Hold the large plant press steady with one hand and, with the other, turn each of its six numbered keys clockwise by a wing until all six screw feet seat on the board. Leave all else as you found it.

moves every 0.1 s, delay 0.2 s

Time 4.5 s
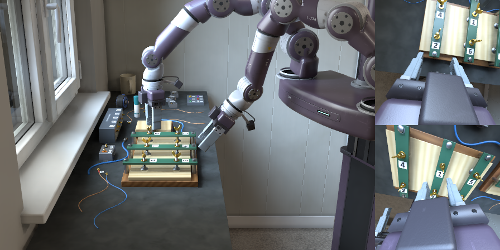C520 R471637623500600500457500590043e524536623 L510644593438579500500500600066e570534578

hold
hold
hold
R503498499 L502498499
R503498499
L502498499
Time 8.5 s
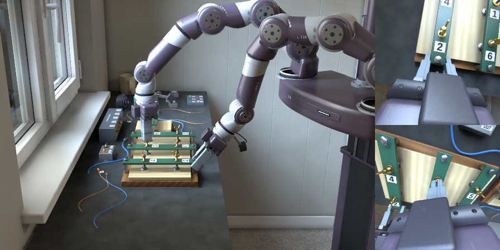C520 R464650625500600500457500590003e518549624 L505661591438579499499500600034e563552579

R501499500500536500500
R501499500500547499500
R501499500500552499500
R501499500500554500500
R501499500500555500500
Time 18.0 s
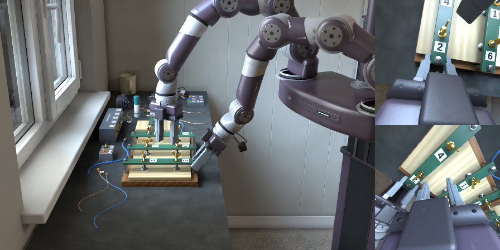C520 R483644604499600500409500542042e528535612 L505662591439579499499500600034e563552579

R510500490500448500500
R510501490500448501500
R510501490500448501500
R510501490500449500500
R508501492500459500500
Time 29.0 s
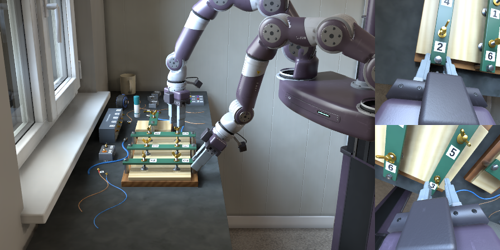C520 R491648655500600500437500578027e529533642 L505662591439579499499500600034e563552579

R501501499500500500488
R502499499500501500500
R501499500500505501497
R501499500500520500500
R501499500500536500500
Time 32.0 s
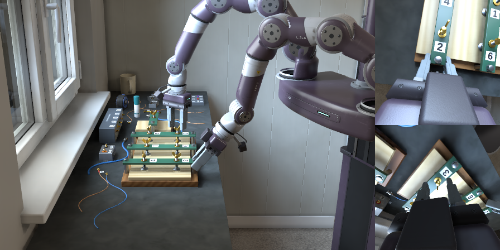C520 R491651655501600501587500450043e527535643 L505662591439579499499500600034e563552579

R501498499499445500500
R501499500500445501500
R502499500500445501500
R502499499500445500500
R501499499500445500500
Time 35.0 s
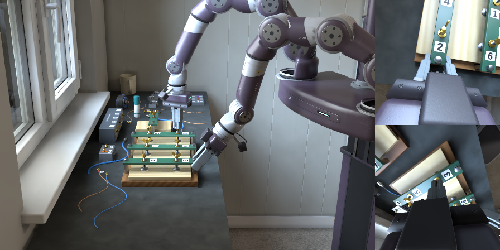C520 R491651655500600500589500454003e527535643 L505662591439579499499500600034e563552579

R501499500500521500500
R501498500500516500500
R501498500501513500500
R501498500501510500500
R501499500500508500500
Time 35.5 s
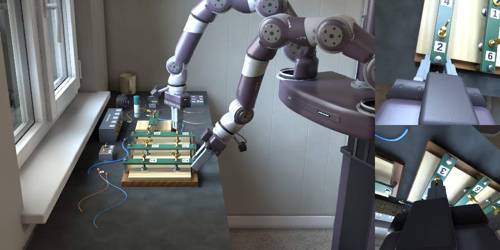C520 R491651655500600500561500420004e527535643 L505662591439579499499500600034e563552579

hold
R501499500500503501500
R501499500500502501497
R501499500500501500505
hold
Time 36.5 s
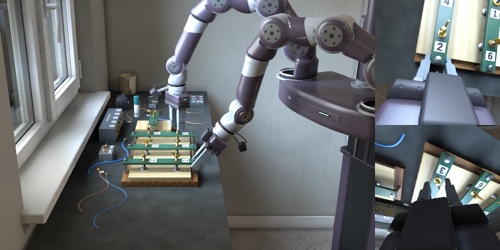C520 R491651655501600500553500415043e527535643 L505662591439579499499500600034e563552579

R502498499
R501494499
R501489499500498501500
R499490494500489501500
R496493489500477501500
R493495482500463500500
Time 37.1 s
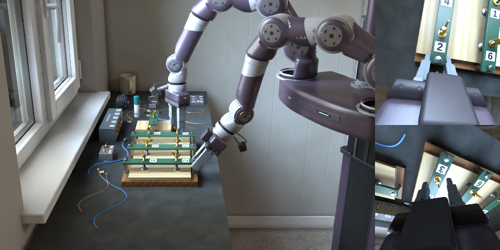C520 R491648655500600500554500416043e528533643 L505662591439579499499500600034e563552579

R491496477500451500500
R490496475500446500500
R490495475500446501500
R490496474500446501500
R490497474500446501500
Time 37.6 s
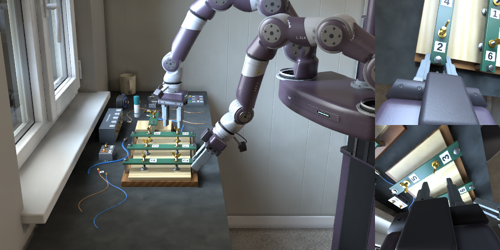C520 R486646645500600500596500473043e527533636 L505662591439579499499500600034e563552579

R490497474500446500500
R491497475500446500500
R490498475500446501500
R491499475500446500500
R490498475500446500500
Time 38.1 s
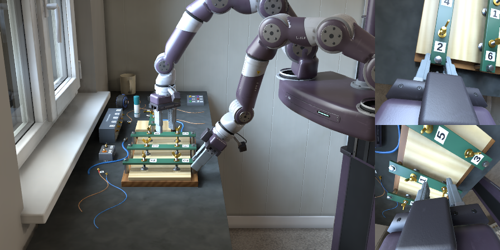C520 R480644631500600501573500568043e525534628 L505662591439579499499500600034e563552579

R490498474499446500500
R491499474499445501500
R491499475500445501500
R490499475500446501500
R490500475500446500500
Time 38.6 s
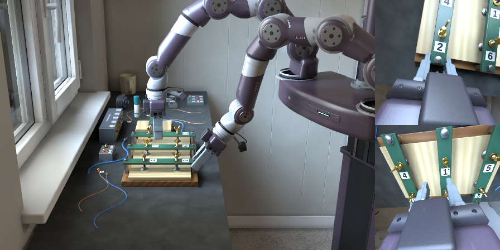C520 R474644618500600500480500598043e522537620 L505662591439579499499500600034e563551579

R490500475500446501500
R491501475499446501500
R491501474499446501500
R490502475500447501500
R492501480500457501500
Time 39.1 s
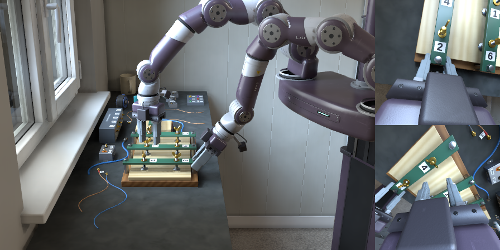C520 R468645605500600500406500534043e520543612 L505662591439579499499500600034e563551579

R495501486500469501500
R499500492500484501500
R500499497499495501500
hold
R501499500500500500500
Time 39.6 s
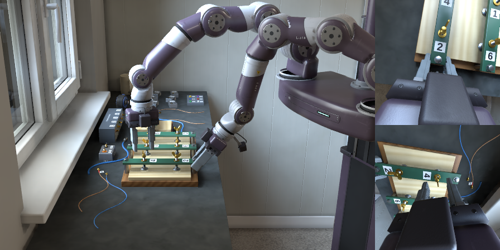C520 R463646595500600501406500467043e518548607 L505662591439579499499500600034e563551579

R502499500
hold
R503502500500501500500
R503505500500501500485
R503507500
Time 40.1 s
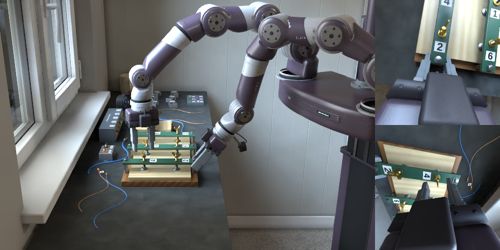C520 R463646595500600500406500466043e518548607 L505662591439579499499500600034e563552579

R502507500500500500490
R501505499
R501502499500500500488
R502500500500501500500
R502499500500505500500
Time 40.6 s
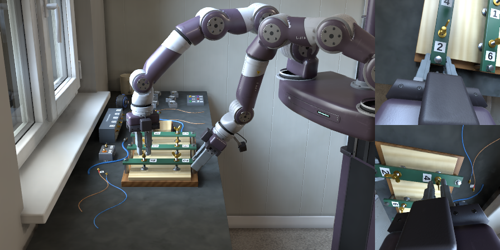C520 R464650595500600500406500467017e518551607 L505662591439579499499500600034e563551579

R502499500500520500500
R502499500500536500500
R502499500500547499500
R502499500500552499500
R502499500501554499500
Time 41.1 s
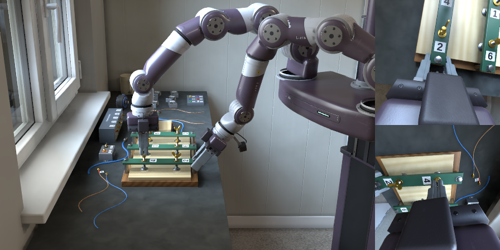C520 R464650595500600500400500495003e518551607 L505662591439579499499500600034e563552579

R502499500501555499500
R502499500500555499500
R501499500500555500500
R501499500500555500500
R501499500500555499500
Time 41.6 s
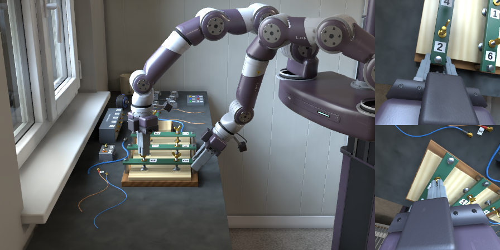C520 R464650595500600500443500582003e518551607 L505662591439579499499500600034e563552579

R501499500500554499500
R501499500500554500500
R501499501500555500500
R501499501500554500500
R501499501500550499500
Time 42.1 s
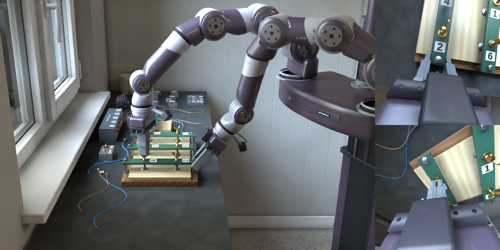C520 R464650595500600500540500592003e518551607 L505662591439579499499500600034e563552579

R501499501500543499500
R502499501501526500500
R502499501501509501540
hold
hold
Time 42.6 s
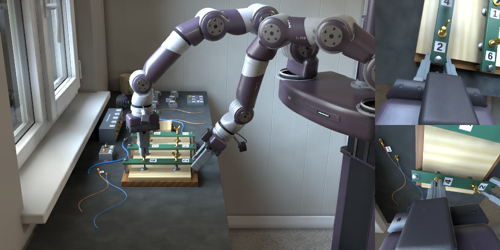C520 R464650595500600500594500534003e518551607 L505662591439579499499500600034e563552579

hold
R501498499500497500500
R501499499500482500500
R501499499500464500500
R501499500500452500500
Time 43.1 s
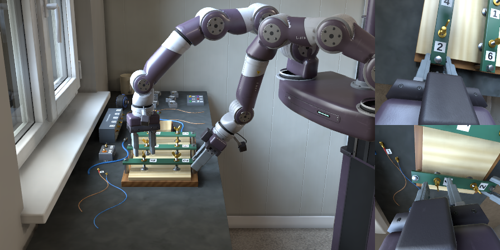C520 R464650595500600500594500534043e518550607 L505662591439579499499500600034e563552579

R501498500500447501500
R502499500500446501500
R502499499500446500500
R501499499500445500500
R501499500499445501500
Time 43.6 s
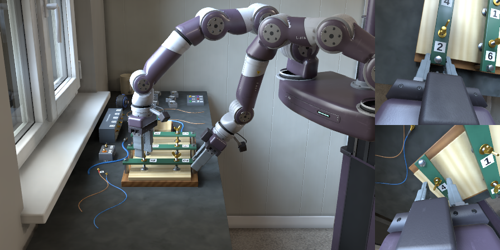C520 R464650595500600500536500593043e518551607 L505662591439579499499500600034e563552579

R502499500499445501500
R501498500500445501500
R501498499501445501500
R501499499500445500500
R502499500500445500500
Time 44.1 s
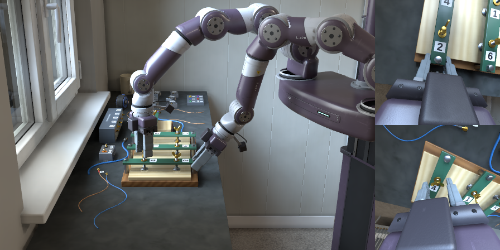C520 R464650595500600500438500578043e518551607 L505662591439579499499500600034e563552579

R502499500500446501500
R502499500500450501500
R501498500500457501463
R501498500500475501500
R501499499500496500500
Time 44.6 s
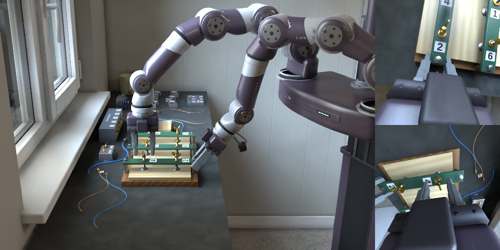C520 R464651595500600500401500490043e518551607 L505662591439579499499500600034e563552579

R502499499500516499500
R502499499500532500500
R502499500500544500500
R502499500500551499500
R502499500500553499500
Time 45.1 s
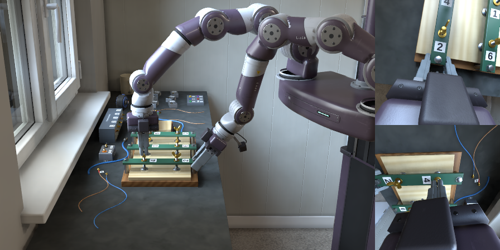C520 R464650595500600500400500492003e518551607 L505662591439579499499500600034e563551579

R502499500500554499500
R501499500500554499500
R501499500501554499500
R501499500501554500500
R501499500500554500500
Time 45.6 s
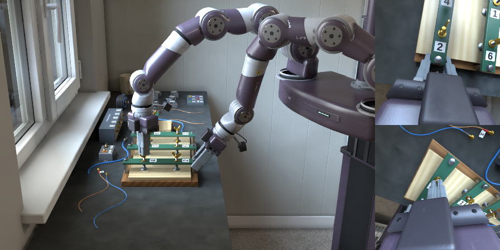C520 R464650595500600500438500578003e518551607 L505662591439579499499500600034e563552579

R501499500500554500500
R501499500500554500500
R501499501500554500500
R501499501500552499500
R501499501500545499500
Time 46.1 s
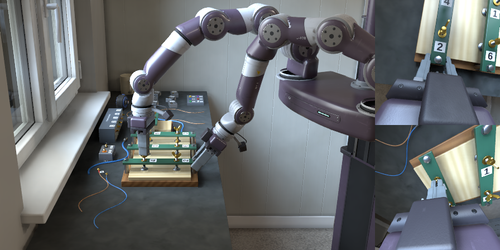C520 R464650595500600500534500594003e518551607 L505662591439579499499500600034e563552579

R501499501500536500500
R501499501501527500500
R502499501501521500500
R502499501500516500500
R502499501500513500500
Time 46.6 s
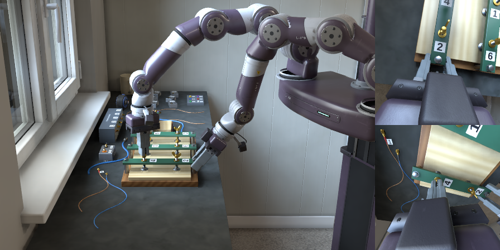C520 R464650595501600500590500544003e517551607 L505662591439579499499500600034e563552579

R502499501501510500500
R502499500501508500500
R502499500500505500500
hold
R502499500500501500497
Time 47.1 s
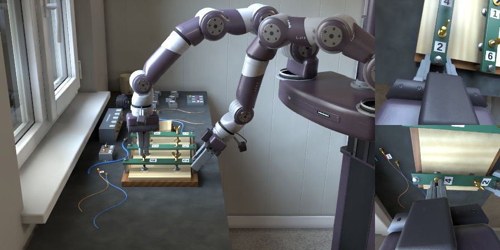C520 R464650595500600500597500522006e517551607 L505662591439579499499500600034e563552579

hold
hold
R502499500500502500506
hold
hold
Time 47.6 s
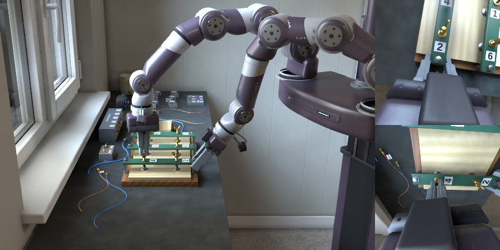C520 R464650595500600500597500523005e518551607 L505662591439579499499500600034e563551579

R502499500501502500537
hold
R501498500500501500500
hold
R501494499
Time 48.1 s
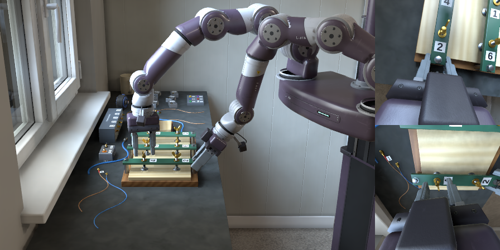C520 R464651595500600501598500521043e518551607 L505662591439579499499500600034e563552579

R501488499
R501486503500495500500
R502490511500486500500
R502493520500476500500
R501495528500465501500
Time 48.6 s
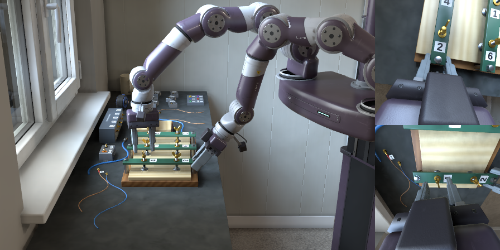C520 R464647596500600500597500523043e518548607 L505662591439579499499500600034e563552579

R501494532500459501500
R502495534501457500500
R502496534501457500500
R502496534500457500500
R501496534500457501500
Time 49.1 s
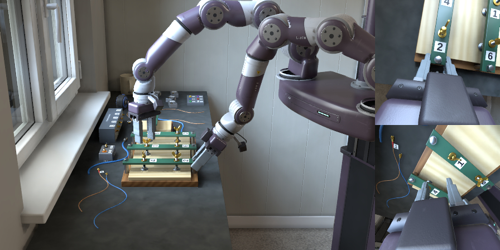C520 R464644611500600500564500577043e518544616 L505662591439579499499500600034e563552579

R501497534501457501500
R502498534501457500500
R502499534501457500500
R502500534501456501500
R502500534500457501500
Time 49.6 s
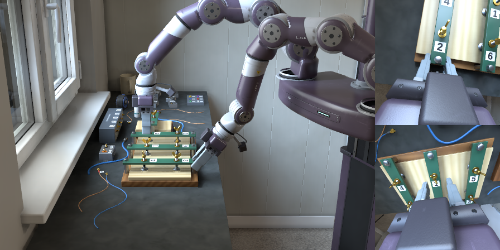C520 R465643630500600500489500599043e518542627 L505662591439579499499500600034e563552579

R502500534500457500500
R501501534501457500500
R501502530501462501500
R502502523501470501500
R502501514501481501500
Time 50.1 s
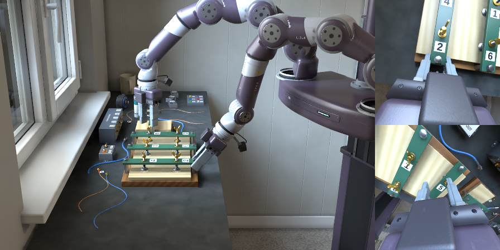C520 R465644648500600500420500560043e518544637 L505662591439579499499500600034e563551579

R501499506501492500500
hold
hold
R502499499
R502502499
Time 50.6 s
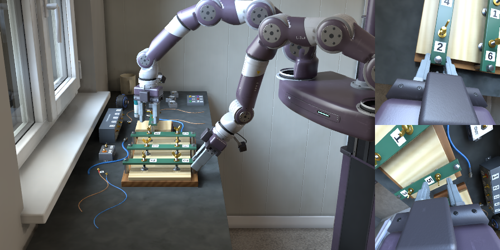C520 R465645656501600501406500533043e518545641 L505662591439579499499500600034e563551579

R500506499499501501500
R500509499499501501485
R501510500
R501507500500500500489
R502503499
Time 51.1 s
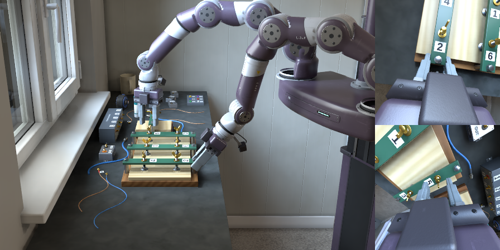C520 R465648655500600500406500534028e518547642 L505662591439579499499500600034e563551579

R502500499500500501488
R501499500500502501500
R502499500500512500500
R502499500500528499500
R502499500500542499500
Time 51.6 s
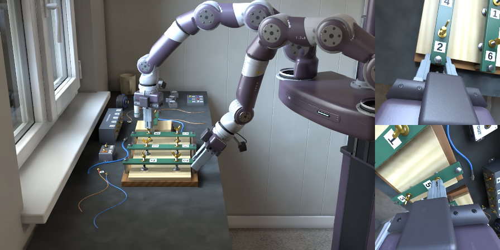C520 R465650655499600500406499535003e517549642 L505662591439579499499500600034e563551579

R502499500500550500500
R502499500500553500500
R502499499499555499500
R502499499499555499500
R502499499499555499500
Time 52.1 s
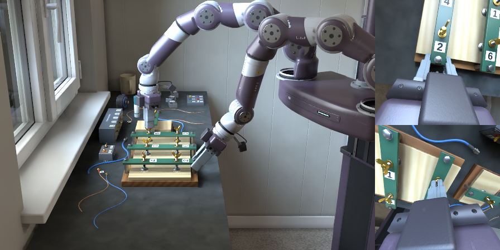C520 R465650655499600500457499590003e517549642 L505662591439579499499500600034e563552579

R502499499499554499500
R502499500499554499500
R502499500499555499500
R502499499500555499500
R502499499500555499500
